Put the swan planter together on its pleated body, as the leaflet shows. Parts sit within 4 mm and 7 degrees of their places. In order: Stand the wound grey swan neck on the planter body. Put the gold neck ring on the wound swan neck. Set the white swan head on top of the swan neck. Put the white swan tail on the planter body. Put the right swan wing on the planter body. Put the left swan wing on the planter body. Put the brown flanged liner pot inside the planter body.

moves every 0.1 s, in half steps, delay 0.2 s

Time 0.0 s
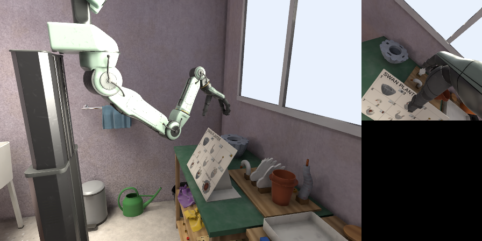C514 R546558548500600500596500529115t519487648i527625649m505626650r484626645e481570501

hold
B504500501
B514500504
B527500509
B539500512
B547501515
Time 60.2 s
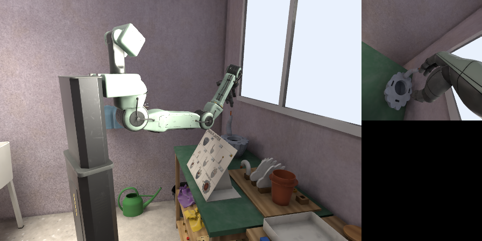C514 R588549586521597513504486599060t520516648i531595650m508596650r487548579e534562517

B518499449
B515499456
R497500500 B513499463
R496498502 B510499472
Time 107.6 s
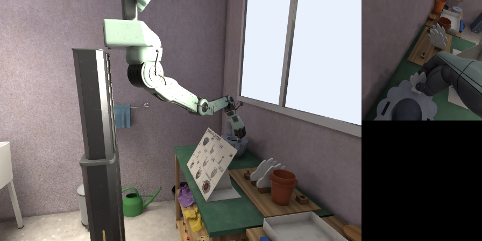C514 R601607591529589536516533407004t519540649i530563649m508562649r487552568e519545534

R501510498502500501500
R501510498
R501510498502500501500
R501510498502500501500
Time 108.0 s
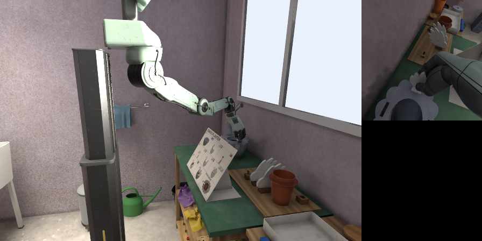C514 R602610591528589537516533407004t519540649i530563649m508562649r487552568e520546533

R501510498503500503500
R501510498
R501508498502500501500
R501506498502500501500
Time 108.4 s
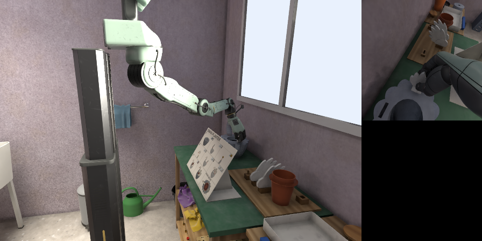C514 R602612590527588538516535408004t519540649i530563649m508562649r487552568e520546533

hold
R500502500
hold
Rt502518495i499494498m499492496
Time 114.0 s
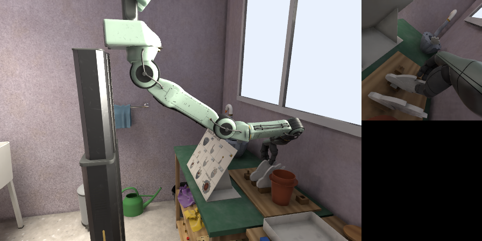C514 R618618511499600503482497598024t519535648i530579650m508577650r487548579e543558472

R500502500i500497501m500497501
Rt500503500i500495500m500495500
R500504500t500505500i500494500m500495500
Rt500505500i500494500m500495500
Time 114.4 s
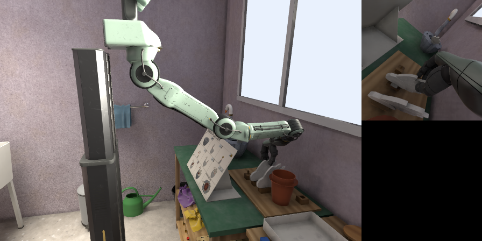C514 R618619511499600503482497598014t520539649i530574650m508571650r487548580e543558472

Rt500505500i500494500m500495500
Rt500500499i500494500m500499500
Rt500500499i500493499
Rt501512497i499495498m500495498r500500498
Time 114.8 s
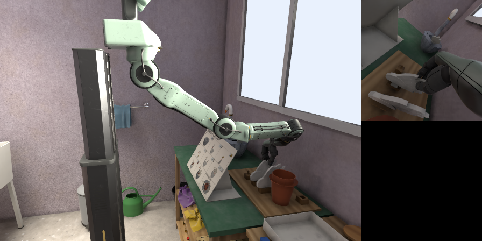C514 R618619511500600503482497598006t520541649i531567651m508567651r487548580e543558472

Rt502524492i498492496m499490495r500500496
Rt503532488i497489494m499487493
Rt503529488i497487494r500500496
Rt503528489r500500497
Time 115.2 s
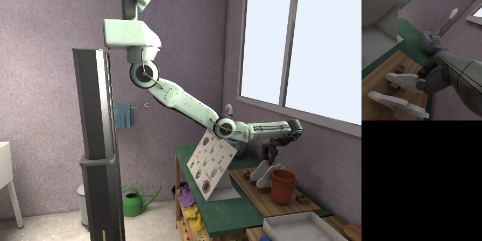C514 R618619511499600503482497598003t520544648i531566650m508566650r487548577e543558472

Rm498486493r500500497
R500484500r500500497
R498464499
R500450500500504500500r500501497
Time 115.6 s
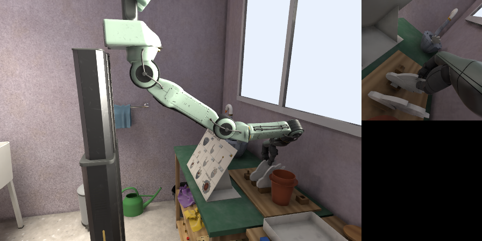C514 R618618511500600503482497598003t520544649i530566650m508566650r487549573e543558472

R500446500502510501500
R500444504501518503500r500501497
R499446508500528504500
R500444515500536504500r500501498
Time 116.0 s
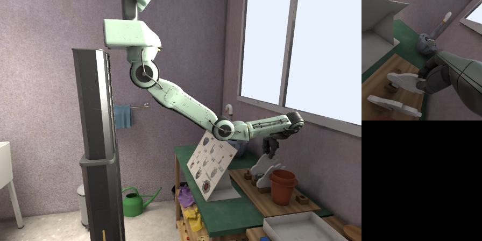C514 R618608511500600504488496599003t519544649i530567650m507566650r487549570e542560472

R501442520501538503500
R501440524501538503500r500502499
R501442529500538504500
R503444536500538504500
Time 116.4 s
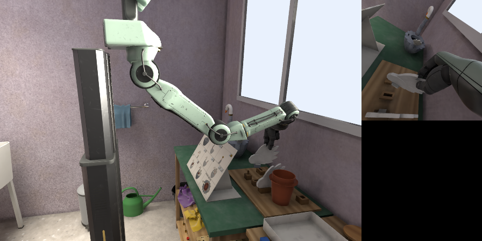C514 R618596515499600504515496599003t519544649i530567650m507566650r487551568e538565473

R502444542501538503500
R503444546501538503500
R502446553501538503500
R503450562501538503500
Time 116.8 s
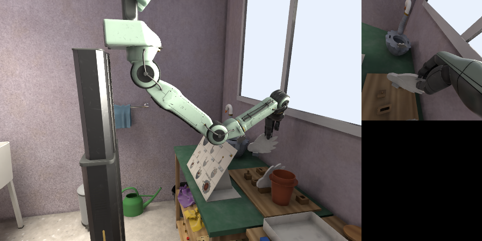C514 R618582525498600505546496589003t519544649i530567650m507566650r487552567e536566479

R504454569502538501500
R504458575502538501500
R503462583504538502500
R503468592502536501500
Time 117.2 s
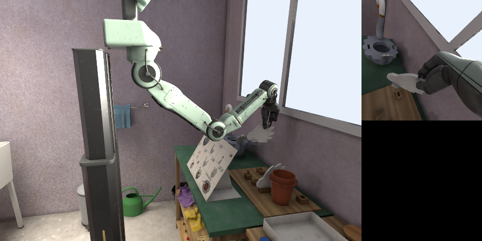C514 R619572539498600507570496571003t519544649i530567650m507566650r487552567e535564489

R502474600502536501500
R502482607502536501500
R501490608502534501500
R500502610501530498500
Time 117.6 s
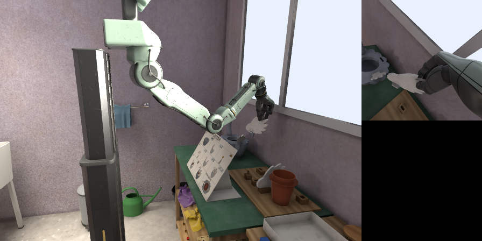C514 R620567558498600509586497552003t520544649i530567650m507566650r487552567e534560500

R500512610501526498500
R500524606501524498500
R498534601501520498500
R496544589501516498500
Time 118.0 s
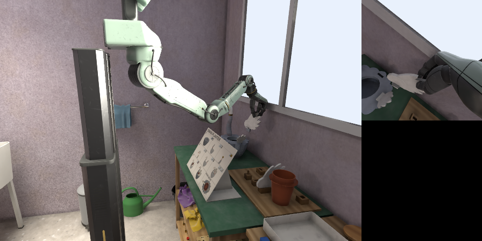C514 R620568582500600510595497531003t520544649i530567650m507566650r487552567e531552516

R495550576503512499500
R494552562501508498500
R494546545501504498500
R495536528501502498500
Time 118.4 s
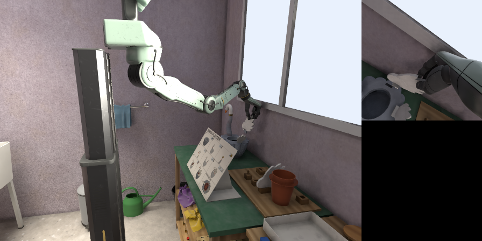C514 R619580603501600509598497519003t520544649i530567650m507566650r487552567e528539529

R498524514501502498500
R500514506
R501506503
R499502502
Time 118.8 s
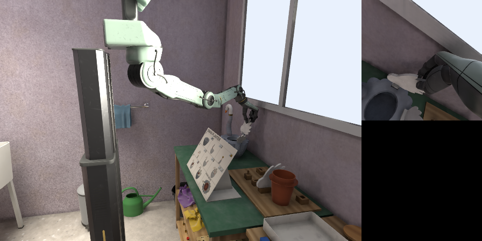C514 R619586607502600509598497518003t520544649i530567650m507566650r487552567e528536532

Rt502527489
R498498499502500501500
hold
R501498498
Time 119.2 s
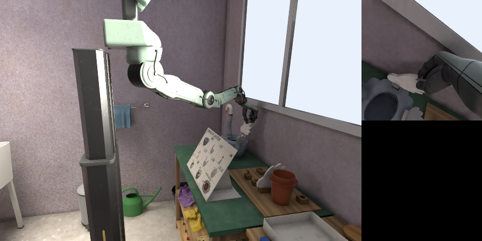C514 R619586608502600509598496518003t519544649i530566650m507566650r487552567e528535532

hold
R499500497
R498504495500496500500
R498508495
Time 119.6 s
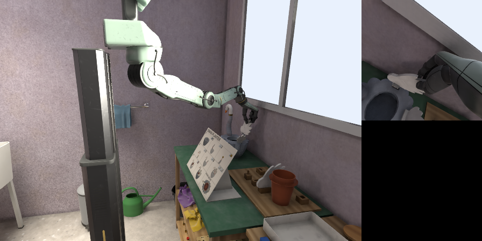C514 R619586608502600510598497518003t519544649i530566650m507566650r487552567e527536532

R498508495502498501500
R497508497
R499508497
R500508500
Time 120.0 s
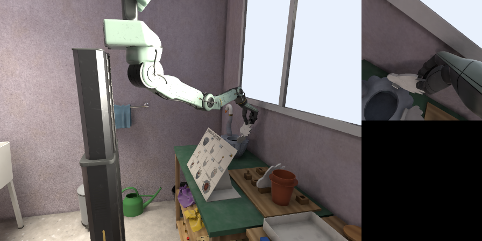C514 R618588607501600510598497520003t519544649i530566650m507566650r487552567e527538531

R500508500
R500508500
R500508500
R500508500500500500500
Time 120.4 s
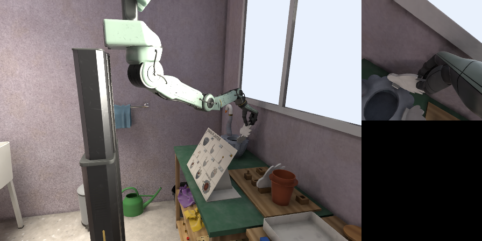C514 R618591607501599510598497520003t519544649i530566650m507566650r487552567e527539530

R499506502498500499500
R499506502
R499508502498500499500
R499510502
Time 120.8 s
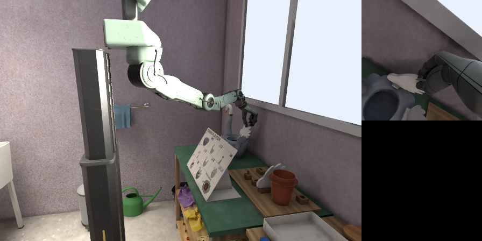C514 R618592607501600509598497520003t519544649i530566650m507566650r487552567e527538531

R498508504
R498508504499500497500
R497506501
R497502501
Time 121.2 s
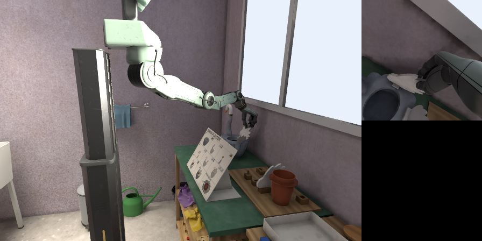C514 R618595608502600508598497520003t519544649i530566650m507566650r487552567e527536532

hold
hold
R500500500499500502500t501521493i498489496m500490495
R500498500t500507498i499496499m500496499
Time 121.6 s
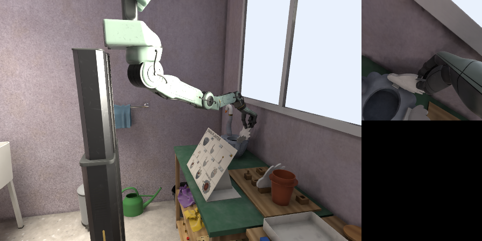C514 R618596608503600507598496520003t519544649i530566650m507566650r487552567e527537532

Rt500499500i500501500m499500500
R501494498m499501500
R501476498i500501500
R501454498499498497500t500500499m500501500
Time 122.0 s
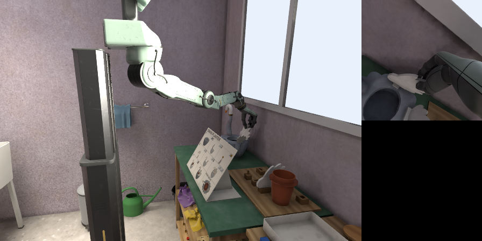C514 R618595608502600507598497520006t519542649i530568650m507567650r487552567e527535533

R499438493498494495500t500498499i500503499m500503499
R496436483495490491500t500499500i500501500r500499501
R498456469495486487500t500497500i500504500m501505500r500498505
R499478456495484485500t500494500i500507500m501507500r500499506
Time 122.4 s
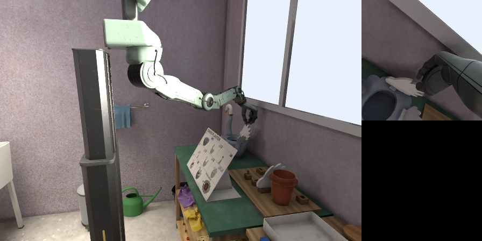C514 R618583606506600505597493524010t519540648i530570650m507570649r487552567e526540531

R499490450493484486500t500495500r500499506
R499490445493484486500r500499506
R499494435493480484500r500499506
R497500423494474482500r500499504
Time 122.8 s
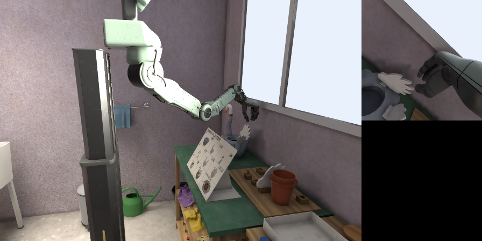C514 R618578596517598503592483536022t519535648i530577650m508577649r487550575e522555523

R500506411497470481500r500499502
R500510400497468481500
R503514393498466484500r500500501
R503518393499464487500
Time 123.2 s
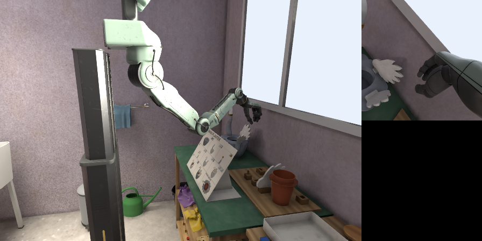C514 R618579577531595505578471556023t519535648i530577650m508577649r487548579e518572508

R503522393499464491500
R505524394500464496500
R507524395500464500500
R506526396499462502500
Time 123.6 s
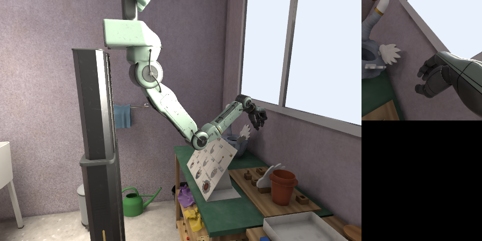C514 R619582557537592513560466573023t519535648i530577650m508577649r487549580e516580494

R506528396498462506500
R506530396494462508500
R507532399494462510500
R509534400491462511500
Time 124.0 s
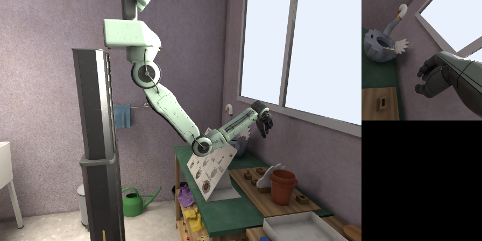C514 R619588535531593521537468587023t519535648i530577650m508577649r487549580e519582479

R508536402488460514500
R509538404484460517500
R508540412482462518500
R505540424479466515500
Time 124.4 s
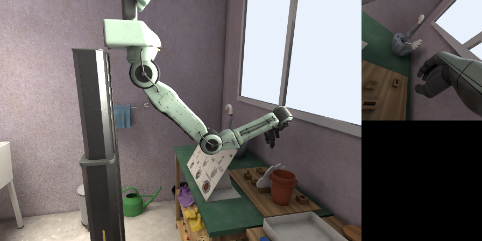C514 R620596511515597520508479597023t519535648i530577650m508577649r487549580e532571467

R504540437479470513500
R502536453480476511500
R501530466484482508500
R501518483490488504500
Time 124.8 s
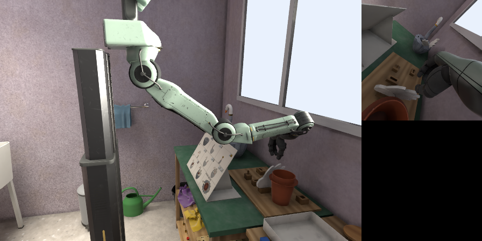C514 R621605496502600508487492599023t519535648i530577650m508577649r487549580e544558463

R500506494
hold
hold
R498524499t500501500i500499500
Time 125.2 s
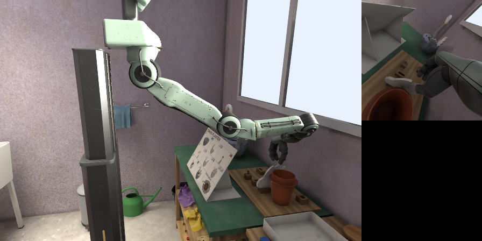C514 R621608493499600503481496598023t519535648i530577650m508577649r487549580e546554463

R500548500t501503500r500500499
R500552500t501508498i500497499m500497499r500500497
R503538499499500497500t500502500i500498500m500498500r500499500
R501522498t500502501i500497501m500497501r500500501
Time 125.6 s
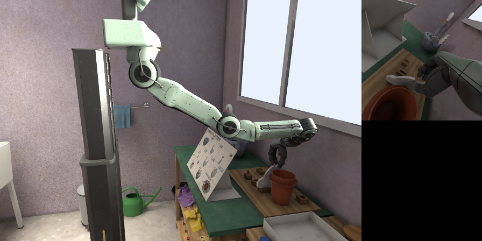C514 R621615493499600503482497598020t520537648i530576650m508577649r487549579e546554463

R498508499i500497501m500497501
R500502500t500503500i500495500m500496500
Rt500505500i500494500m500495500
R500502500t500505500i500494500m500495500
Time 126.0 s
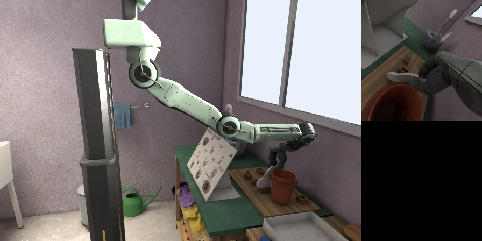C514 R621619493500600503481497598012t520541649i530572650m508572650r487548580e546554463

R500502500t500504500i500494500m500495500
Rt500502499i500497499m500499499
Rt501512496i499494497m500496498r500500498
Rt502523491i498490495m500492495r500500496
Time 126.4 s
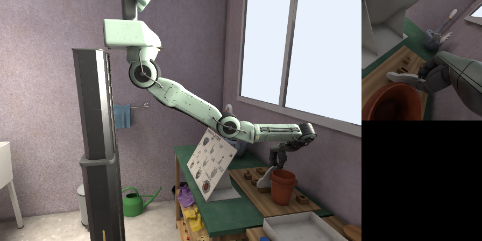C514 R621619493500600503481497598006t520542649i531567651m508568650r487549580e546554463

Rt503529488i497486494m499488494
R500498500t503527489r500500496
R500478500r500500497
R499456502r500500497
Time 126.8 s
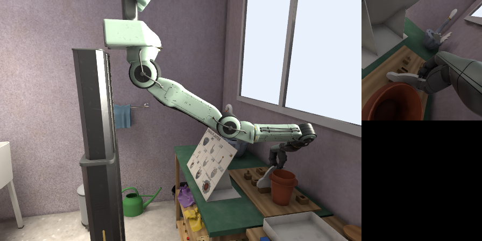C514 R621619493500600503481497598003t520545648i531567650m508568649r487549576e546554463

R497442507500504500500r500501497
R494436515501512503500
R490436530501520503500r500501497
R484438545501524503500
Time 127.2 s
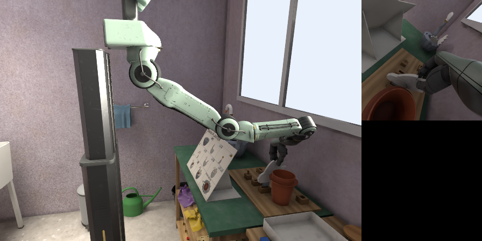C514 R620608495500600503486497599003t520545648i531567650m508567649r487549571e544557464

R478440560501528503500r500501497
R474438574501534503500
R470442583500538504500
R470446589500538504500
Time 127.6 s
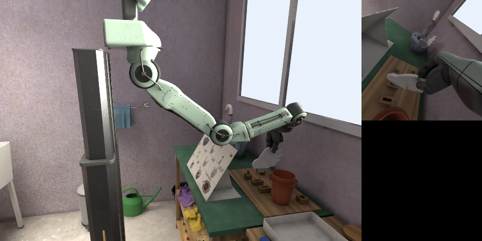C514 R616594507500600504508496600003t520545648i531567650m508568649r487551568e537566469

R468452593503538503500
R468456595503538503500
R465462596503536503500
R464466598501536503500
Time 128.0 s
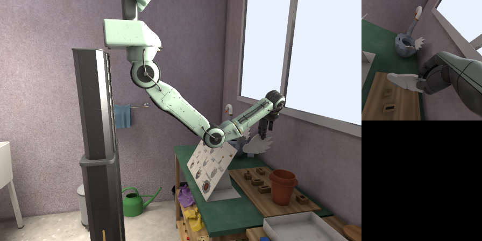C514 R609584528499600504537496593003t520545648i531567650m508567649r487551568e531571480

R466472598501538503500
R465474600504538502500
R463478601504538502500
R463482601502538501500
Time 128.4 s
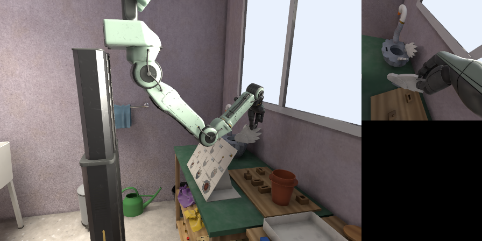C514 R601577550498600506562496578003t520545648i531567650m508567649r487551568e524574492

R465486602502536501500
R465490602502536501500
R463498601502538501500
R463508601502538501500
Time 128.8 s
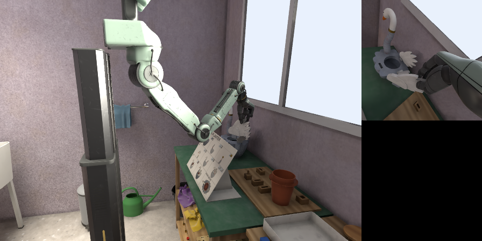C514 R593574572499600508582496557003t520545648i531567650m508567649r487551568e517572507

R464520598502536501500
R466532592502536501500
R473540576502532501500
R483538547503524499500
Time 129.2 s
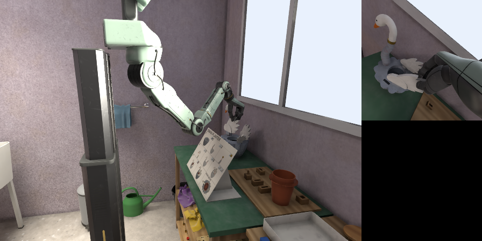C514 R586578592500600508594497535003t520545648i531567650m508567649r487551568e512570518

R492530520503514499500
R497520507502508501500
R498508504
R499502502
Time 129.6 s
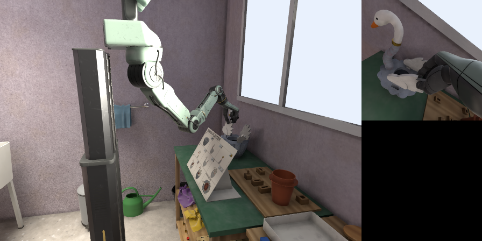C514 R583586601501600509598497519003t520545648i531567650m508567649r487551568e506568525

hold
hold
hold
R498498499502502501500
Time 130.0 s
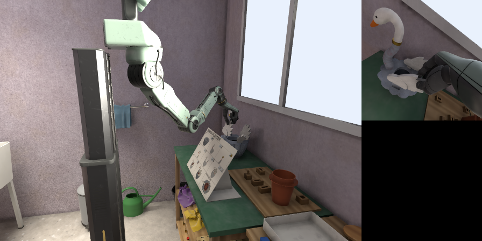C514 R583586602501600509598497519003t520545648i531567650m508567649r487551568e506568525

hold
R498500499
R498502495
R499504491
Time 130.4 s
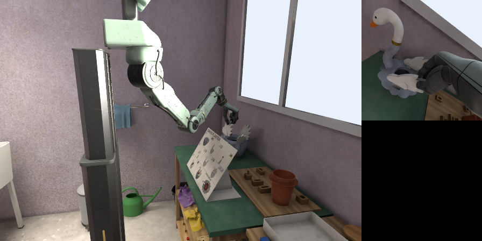C514 R582587602501600510598497518003t520545648i531567650m508567649r487551568e506568525

R499504491500502500500
R498506495
R496508498
R498508499t504526489i497485494r499501500
